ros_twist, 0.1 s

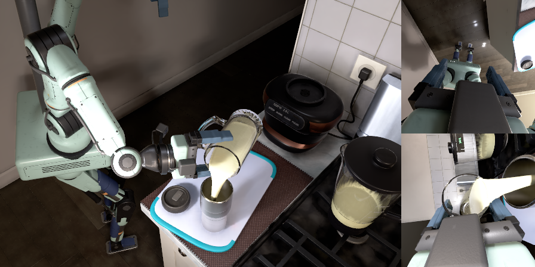R 313 -542 237, 99 -8 -11, -12 -13 -98, 88. L 297 -19 353, 0 0 -100, 0 -100 0, 94. Camera 78 -1032 868, 23 65 -72, 95 -32 2

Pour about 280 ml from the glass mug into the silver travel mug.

right_twist: {linear: {x: 0.000, y: 0.000, z: -0.001}, angular: {x: 0.05, y: -0.05, z: 0.00}}
right_gripper: {position: 0.078}
left_twist: {linear: {x: 0.000, y: 0.000, z: 0.000}, angular: {x: 0.00, y: 0.00, z: 0.00}}
left_gripper: {position: 0.094}
